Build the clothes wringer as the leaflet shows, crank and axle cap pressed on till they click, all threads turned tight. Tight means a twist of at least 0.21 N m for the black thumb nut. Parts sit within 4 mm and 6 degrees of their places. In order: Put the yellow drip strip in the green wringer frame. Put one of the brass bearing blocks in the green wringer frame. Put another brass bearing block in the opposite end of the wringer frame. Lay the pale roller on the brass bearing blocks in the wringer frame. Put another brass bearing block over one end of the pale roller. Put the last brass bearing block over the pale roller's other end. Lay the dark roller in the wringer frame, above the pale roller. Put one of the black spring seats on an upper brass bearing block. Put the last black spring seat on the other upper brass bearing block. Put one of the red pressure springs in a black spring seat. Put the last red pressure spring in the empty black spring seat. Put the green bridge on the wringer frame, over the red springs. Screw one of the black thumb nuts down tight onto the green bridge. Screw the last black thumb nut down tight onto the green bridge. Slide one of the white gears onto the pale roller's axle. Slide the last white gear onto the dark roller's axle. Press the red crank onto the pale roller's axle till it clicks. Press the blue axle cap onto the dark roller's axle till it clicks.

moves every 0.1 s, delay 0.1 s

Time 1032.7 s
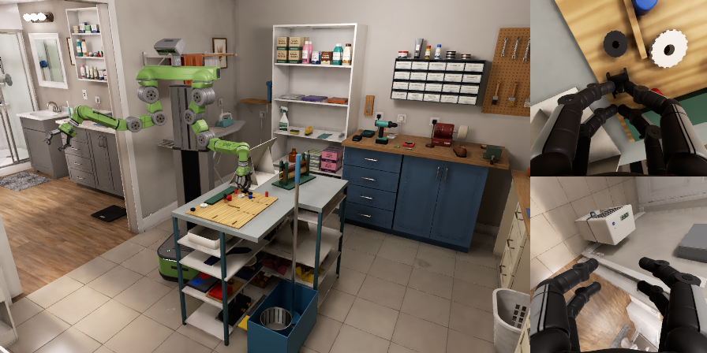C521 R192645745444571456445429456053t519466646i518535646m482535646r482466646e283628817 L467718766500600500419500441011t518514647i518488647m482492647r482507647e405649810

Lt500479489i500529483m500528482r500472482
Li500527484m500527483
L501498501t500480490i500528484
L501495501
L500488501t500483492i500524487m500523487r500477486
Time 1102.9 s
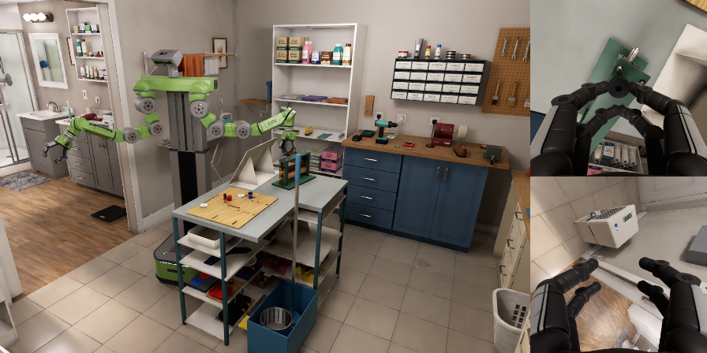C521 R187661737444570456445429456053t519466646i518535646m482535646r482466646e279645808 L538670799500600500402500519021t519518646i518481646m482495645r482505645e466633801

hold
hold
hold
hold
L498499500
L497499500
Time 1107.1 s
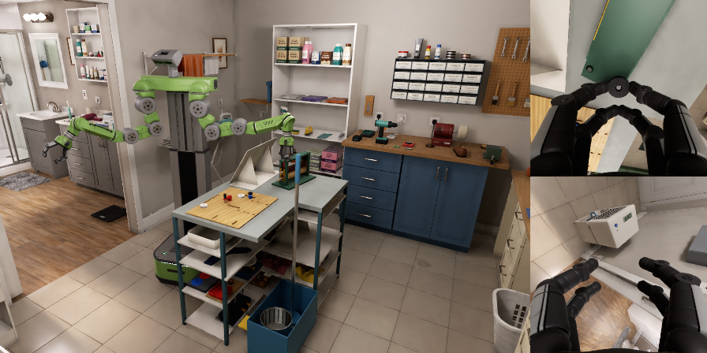C521 R187661736444570456445429456053t519466646i518535646m482535646r482466646e279645808 L535676786500600500594500465021t519518646i518481646m482495645r482505645e460626795

L493499508500559500500e495502503
Re500501500 L495499509500560500500e496500504
L496498510500560500500e498499504
Re500502500 L498499509500556500500t499487495i501518494m500516492r500484492e499497504
L499499506500536500500t500496499i500506499m500506498r500494498
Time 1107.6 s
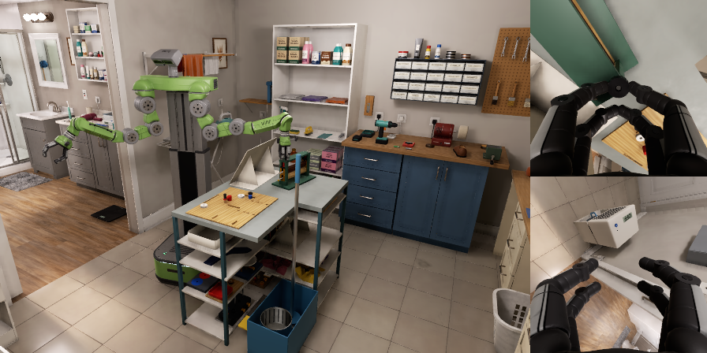C521 R187661737444570456445429456053t519466646i518535646m482535646r482466646e278646808 L532676790500600500515500401021t519518646i518481646m482495645r482505645e456626797

L499498503500515500500t500501500i500499500m500499500r500501500
L499499501t500501500m500499500r500501500
Lt500502499i500499499m500499499r500502499
Lt500502499i500498499m500498499r500502499
Lt500506500i500495500m500493500r500507500
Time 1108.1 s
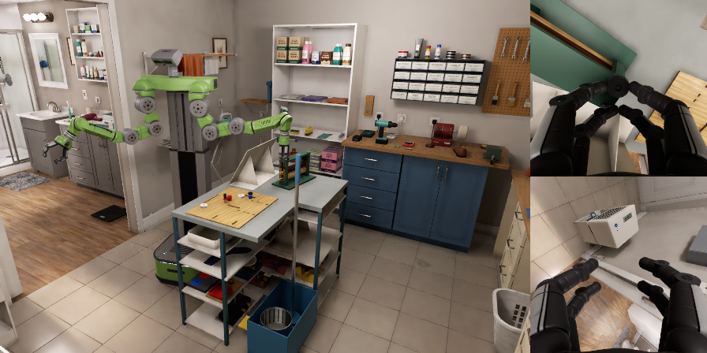C521 R187661737444570456445429456053t519466646i518535646m482535646r482466646e278646808 L532676791500600500482500402026t519520646i518478647m482493646r482508646e456625797

Lt500506501i500493500m500485501r500515501
Lt500503501i500495500m500485501r500514501
Lt499500500i500499500
Li500503500r500505500
Lt500499500
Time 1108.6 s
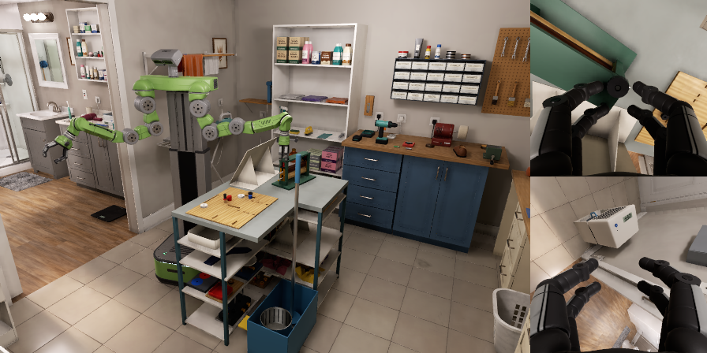C521 R187661737444570456445429456053t519466646i518535646m482535646r482466646e278646808 L532676791500600500482500402037t518525646i518472646m482477646r482523646e456625797

Lm500499500
hold
hold
L500498497500476500500
L500497494500451501500
L501497492500439501500
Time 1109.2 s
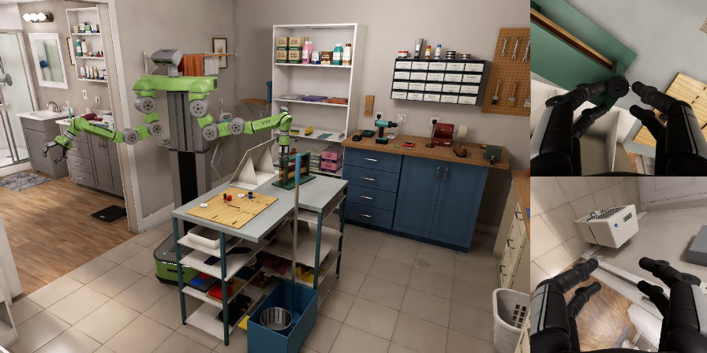C521 R187661737444570456445429456053t519466646i518535646m482535646r482466646e278646808 L532675790500600500494500400033t519525647i518475646m482476647r482524646e456626797

L503499493500439500500
L505499494500439500500
Re502495501 L506499495500438500500
L507499496500438500500
L508500498500438500500
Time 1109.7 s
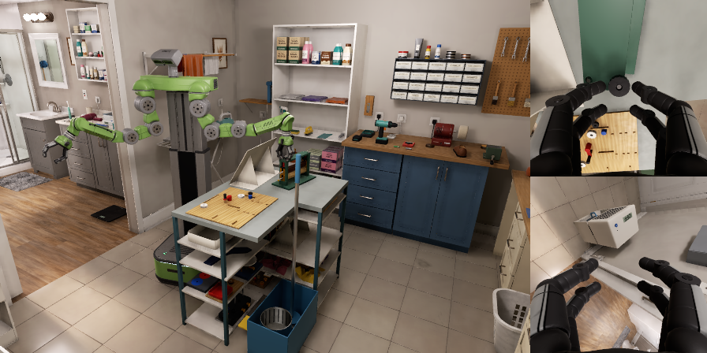C521 R187661737444571456445429456053t519466646i518535646m482535646r482466646e279645808 L535675786499600500591501458033t519525647i518475646m482476647r482524646e461631795

L509499501500439500500
L509499503500439500500
L508499505500438500500
L506499506501438500500
L505499508501438500500
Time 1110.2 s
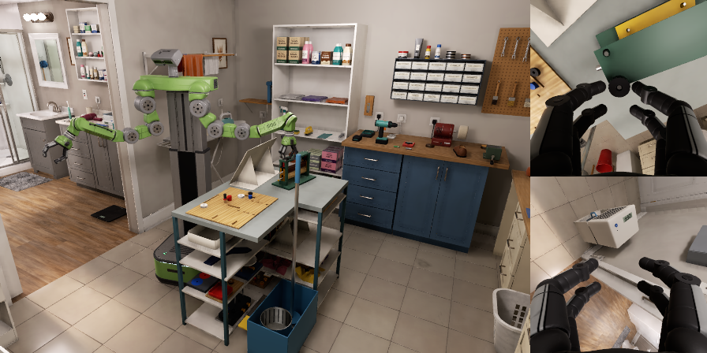C521 R187661737444570456445429456053t519466646i518535646m482535646r482466646e279645808 L539675786499600499585501553033t519525647i518475646m482476647r482524646e466634795

L504499509500439500500
L502499510500439499500
L500499510500439500500
L497499510500438500500
L496499510500438500500
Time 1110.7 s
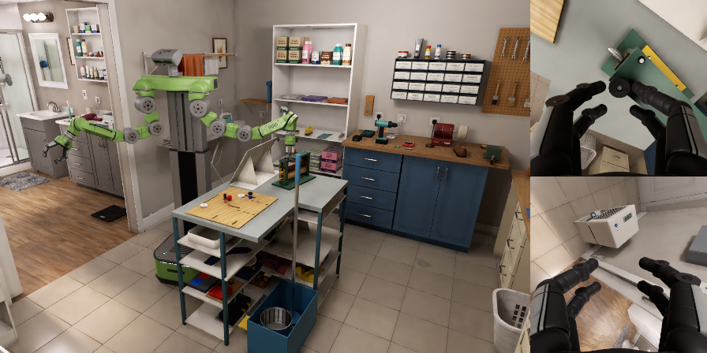C521 R187661737444570456445429456053t519466646i518535646m482535646r482466646e279645808 L541675791499600500480500598033t519525647i518475646m482476647r482524646e469638797

L494500509500439500500
L493499508500439500500
L491499506500439500500
L490499504500438501500
L490499502500438501500
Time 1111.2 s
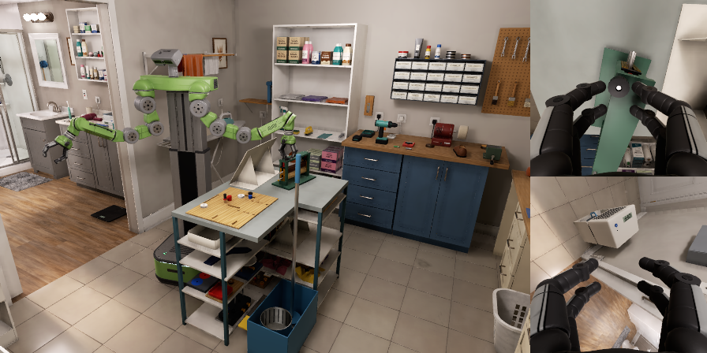C521 R188661737444570456445429456053t519466646i518535646m482535646r482466646e279645808 L538675794500600500407500538033t519525647i518475646m482476647r482524646e467640799

L490499500500439500500
L490499498500439500500
L491500496500442500500
L495499497500462500500
L498499499
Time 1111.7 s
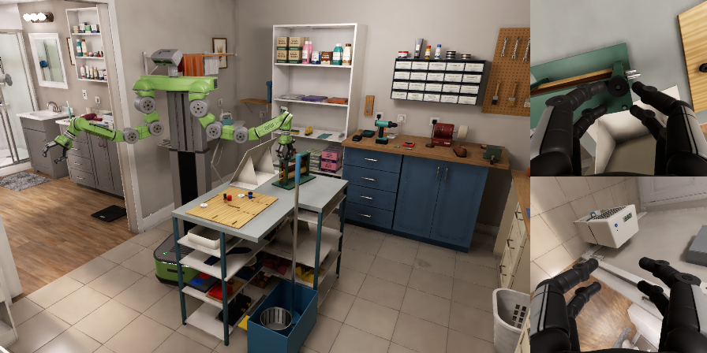C521 R187661737444570456445429456053t519466646i518535646m482535646r482466646e279645808 L534675794500600500423500436033t519525647i518475646m482476647r482524646e462640799

L499499501
hold
hold
L499499501500500500500t500497500i500503500m500503500r500498500
Lt500495500i500505500m500505500r500495500
Lt500495500
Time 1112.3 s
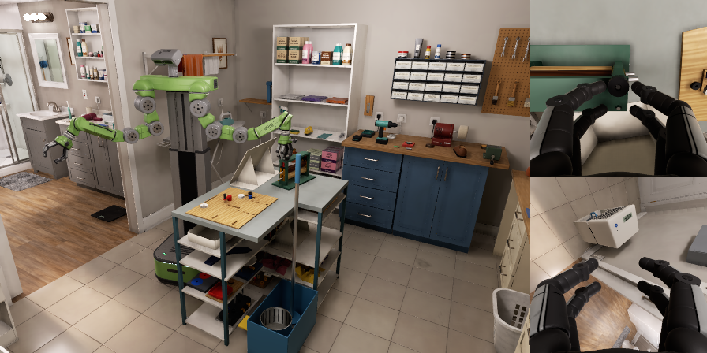C521 R187661737444570456445429456053t519466646i518535646m482535646r482466646e279645808 L533675793500600500432500426030t519523647i518476646m482477646r482524646e462640798

Lt500496500i500505500m500504500r500496500
Lt500497499i500505499m500504499r500496499
Lt500492496i500514495m500512495r500488495
Lt500486494i500521491m500519492r500481492
Lt500486494i500522490m500518492r500483492
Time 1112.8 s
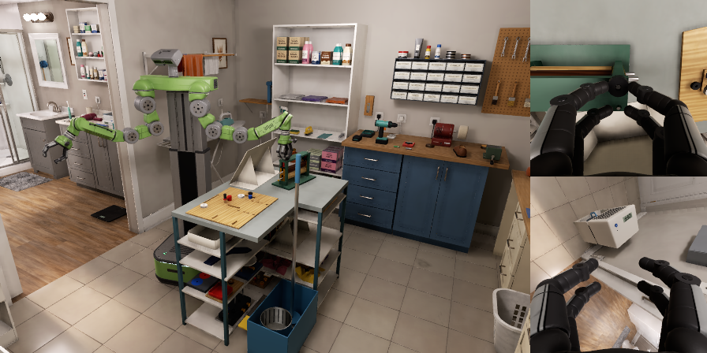C521 R188661737444570456445429456053t519466646i518535646m482535646r482466646e279645808 L533675793500600500432500426022t519518646i518480646m482491642r482509642e462640798

L500499501500504500500t500484494i500523490m500512495r500488495
L502499503500524500500i500523491r500492497
L505499505500547500500
L508499504499559500500
L509499503499561500500t500486495i500522492m500507498r500493498
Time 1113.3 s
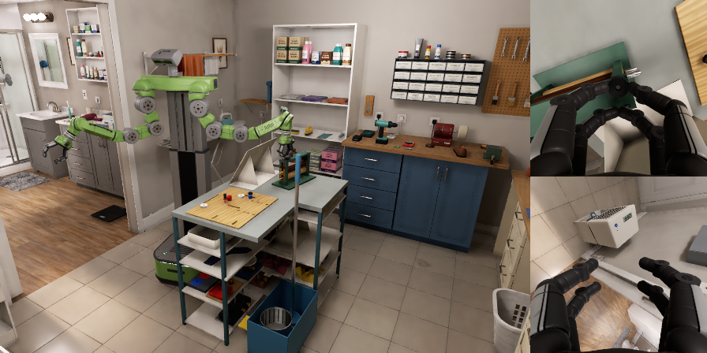C521 R187661737444570456445429456053t519466646i518535646m482535646r482466646e279645808 L535675795499600500404499472021t519518646i518481646m482495641r482506641e463637799

L509499500500562499500t500487495i500520492m500505498r500495498
L508499498500562499500t500488496i500518494m500504499r500497499
L507499496500562500500t500491497i500514496m500501500r500499500
L506499494499561500500t500493498i500511497m500498501r500502501
L504499493499561500500t500494498i500509497m500496501r500505501
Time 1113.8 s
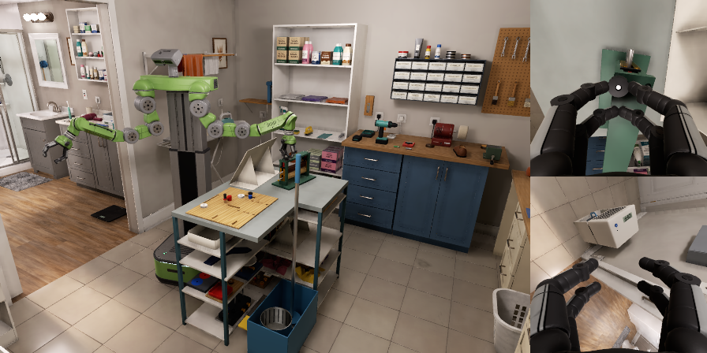C521 R188661737444570456445429456053t519466646i518535646m482535646r482466646e279645808 L540675794499600500424499565022t519518646i518480646m482494643r482507643e465632799

L503499492500561499500t500496499i500507498m500494502r500506502
L501499491500562499500i500505498m500494502r500506502
L498499491500562500500i500506498m500497501r500503501
L496500491500562500500t499493498i500509498m500501500r500499500
L495500492499561500500t499491497i500511496m500505498r500495498
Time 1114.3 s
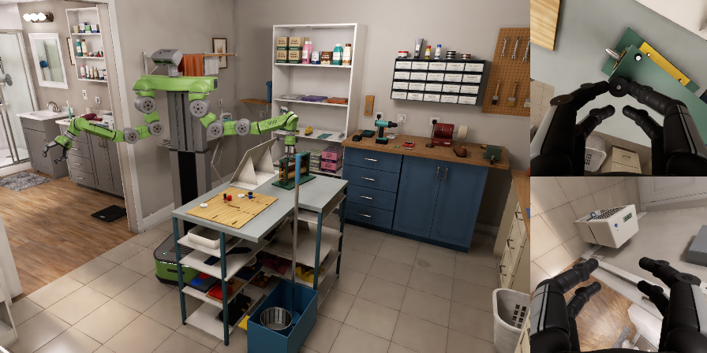C521 R188661737444570456445429456053t519466646i518535646m482535646r482466646e279645808 L541675789500600500534500594023t519519647i518480647m482488645r482513645e465625796

L493500493499561500500t500490497i500513496m500506498r500494498
L492499494500562500500t500491497i500511497m500503499r500497499
L490499496500562500500t500493497i500508497m500499500r500501500
Re500499500 L490500498500561500500t500495498i500506498m500495501r500504501e491503499
L489500500499561500500t500496499i500504499m500494502r500506502e492507501
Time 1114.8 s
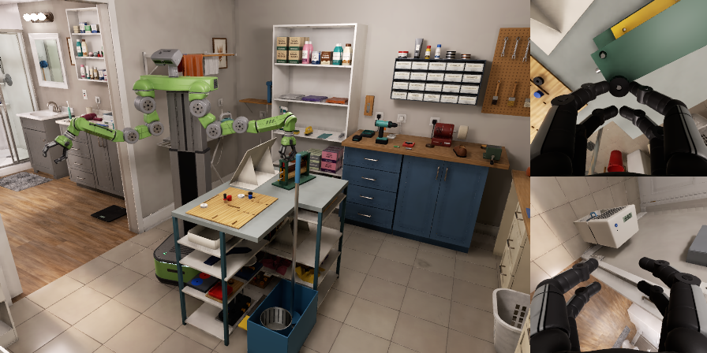C521 R188661737444570456445429456053t519466646i518535646m482535646r482466646e279645808 L537675786500600500599500512023t519519646i518481646m482491643r482510643e462623795

L489499502499562500500t500494498i500506498m500497501r500503501e491507501
L490499505500562500500t500490497i500512496m500504499r500496499e493504502
Re500501500 L491500506500562500500t500486494i500518493m500512495r500489495e492501503
L493500508500562500500i500518493r500489495e495501504
L494499509500561500500t500487496i500517494m500506498r500494498e496502504
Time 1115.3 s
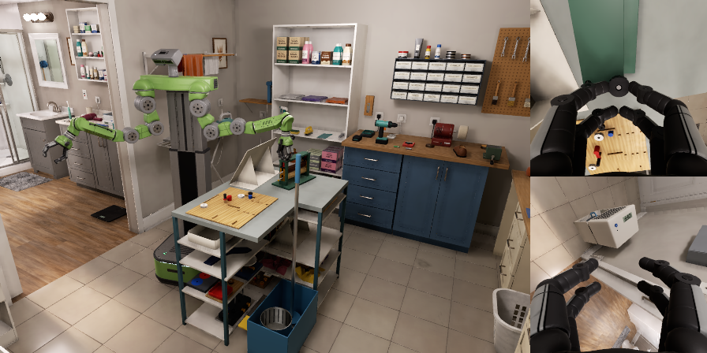C521 R188661737444570456445429456053t519466646i518535646m482535646r482466646e279645808 L533675788500600500556500417022t519518646i518481646m482494642r482507642e458625796

R499500501 L496499510500561500500t500489497i500515495m500501500r500498500e498501504
L498499510499558500500t500492498i500511497r500499500e499501504
L499499507499538500500t500497499i500504499m500501500
L499499503500515500500t500500499i500500499m500500499r500500499
Lt500501499i500499499m500499499r500501499
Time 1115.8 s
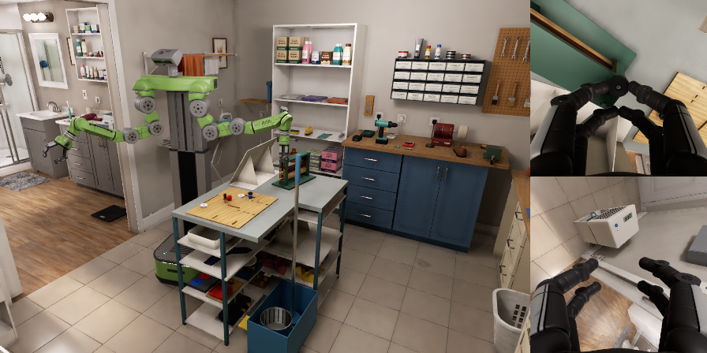C521 R187661737444570456445429456053t519466646i518535646m482535646r482466646e279645808 L532675791500600499483499402023t519519647i518480647m482494643r482507642e457626798

Lt500502500i500499500m500498500r500502500
Lt500502500i500498500m500497500r500503500
Lt500504500i500496500m500493501r500507501
Li500496500m500488503r500511503
Lt499502500i500498500m500488503r500511503
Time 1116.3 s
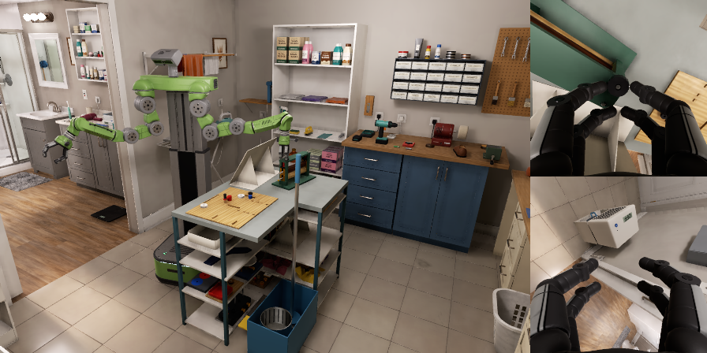C521 R187661737444570456445429456053t519466646i518535646m482535646r482466646e279645808 L532675791500600500482500402032t519524646i518475646m482487643r482514643e457626798

Lm500490503r500509503
Li500501500m500494502
Lr500503501
Lr500502501
Lm500499500
Lm500499500
L499500501500496500500
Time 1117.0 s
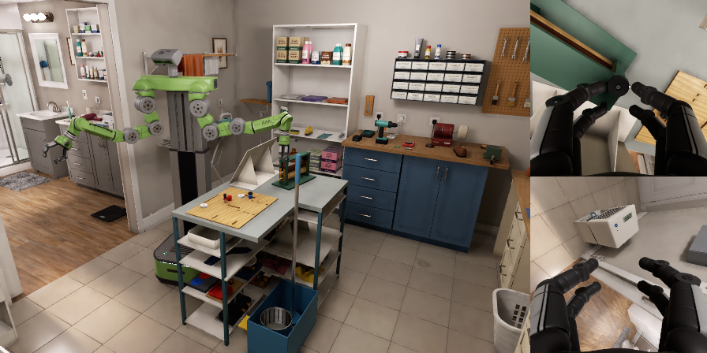C521 R187661737444570456445429456053t519466646i518535646m482535646r482466646e279645808 L532675791500600500483500402033t518524646i518476646m482476647r482524647e457626798

L500500498500476500500
L500500494500454500500
L501499492500442499500
L502500492500439500500
L505499493500438500500
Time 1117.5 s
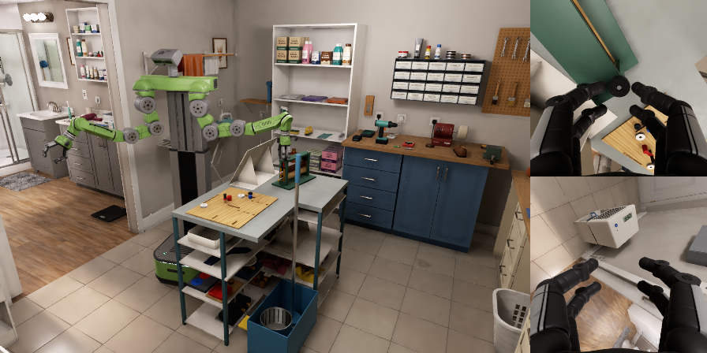C521 R187661737444570456445429456053t519466646i518535646m482535646r482466646e279645808 L533675788500600500546500411033t518524646i518476646m482476647r482524647e458630796

L507499495500438500500
L508499497500438500500
L508500498500438500500
L508499500500439500500
L508499502500439500500
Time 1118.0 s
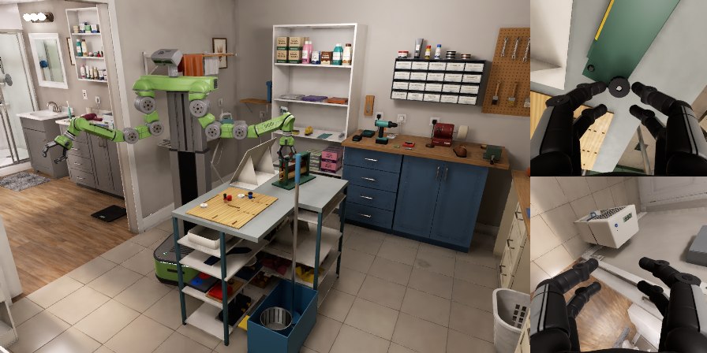C521 R187661737444570456445429456053t519466646i518535646m482535646r482466646e279645808 L537675786500600500600500501033t518524646i518476646m482476647r482524647e464634795

L508499505500438499500
L507499506500438499500
L505499508500439500500
L504498509500439500500
L502499511500438500500e503503505
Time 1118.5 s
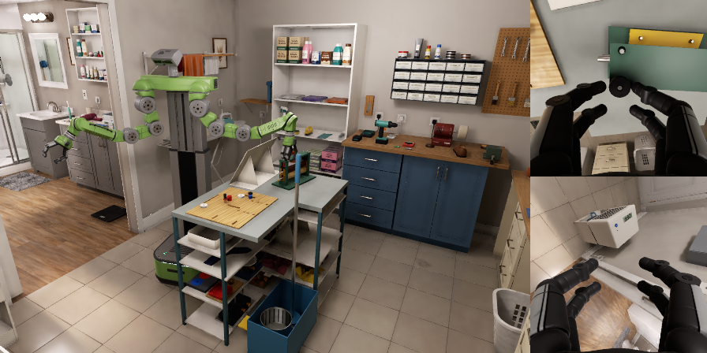C521 R188661737444570456445429456053t519466646i518535646m482535646r482466646e279645808 L540675788500600500554500584033t518524646i518476646m482476647r482524647e467636795

L500499511500438500500e500502505
Re500501500 L497499510500439500500e497499505
L496499509500439500500
L494499508500438500500
L493500508500438500500
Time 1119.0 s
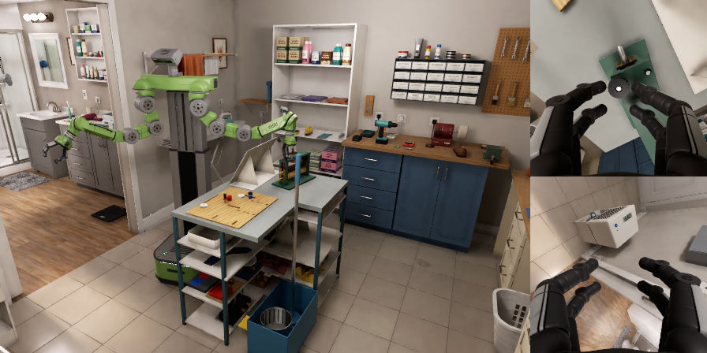C521 R187661737444570456445429456053t519466646i518535646m482535646r482466646e279645808 L540675793500600500441500581033t518524646i518476646m482476647r482524647e467638798

L492499506500439500500
L490499504500439500500
L490499502500439500500
L489499500500439500500
L490499498500438500500
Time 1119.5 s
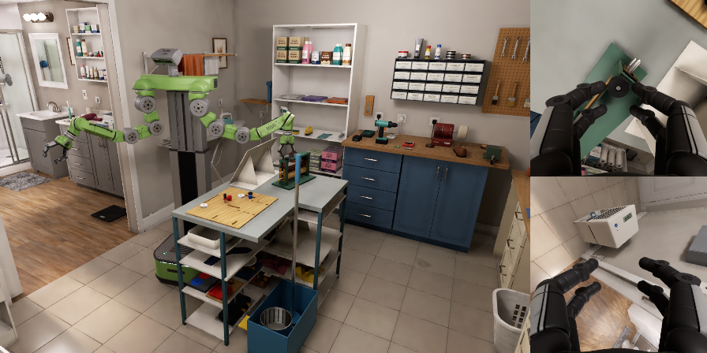C521 R188661737444570456445429456053t519466646i518535646m482535646r482466646e279645808 L536675795500600500401500484033t518524646i518476646m482476647r482524647e464640799

L491499496500442500500
L495500497500463500500
L498500499500485500500
hold
hold
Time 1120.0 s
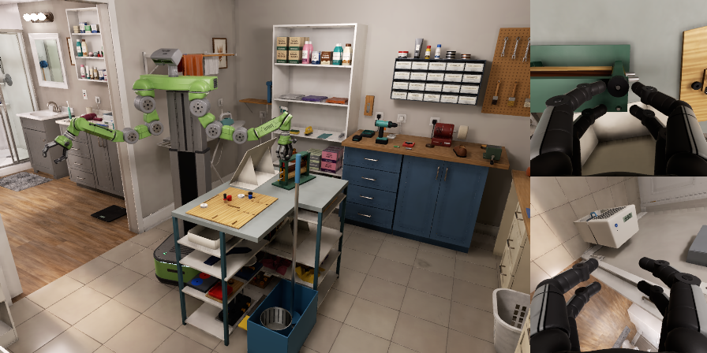C521 R187661737444570456445429456053t519466646i518535646m482535646r482466646e279645808 L533675793500600500433500426033t518524646i518476646m482476647r482524647e462641798

Lt500498500i500502500m500503500r500497500
Lt500496500i500504500m500505500r500495500
Lt500496500i500504500r500495500
Lt500496500i500504500m500504500r500496500
L499499501t500499500i500503499m500503499r500497499
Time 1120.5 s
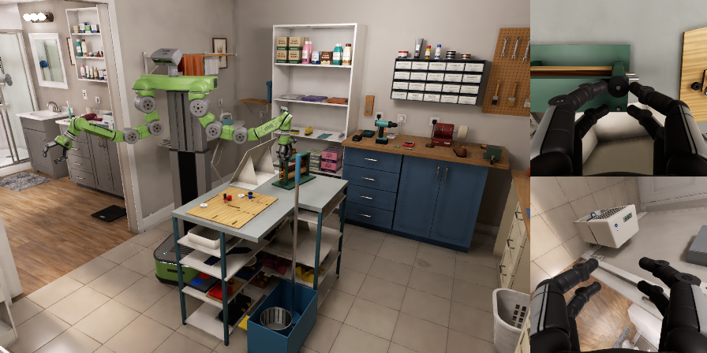C521 R187661737444570456445429456053t519466646i518535646m482535646r482466646e279645808 L533675793500600500432500426026t518520646i518479647m482481647r482519647e462641798

Lt500493497i500511496m500511496r500489496
Lt500487495i500520492m500518492r500482492
Lt500486494i500522491m500519492r500481492
L500498501500504500500t500485494i500523491m500514494r500486494
L502498503500525500500t500484494i500523491m500510496r500490496
